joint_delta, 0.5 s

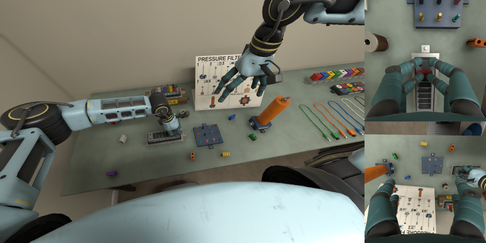R joints -15 127 31 123 -54 81 135, 371 -251 330, 0 0 -100, 0 100 0, 112, tips 19 -66 131, 19 66 131, -19 66 131, -19 -66 131. L joints 78 19 -101 96 -101 63 -102, 409 -40 67, 0 -24 -97, -100 2 -1, 9, tips 19 13 131, 19 -13 131, -19 -11 130, -19 10 130. Torso joints 792. Base. Head -11 58. Camera 118 -14 618, 52 -10 -85, -19 -98 0

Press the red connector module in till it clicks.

R498502501497501501498500 L501504502504502500499501t500500500i500500500m500491504r500508504 T499 B500500500
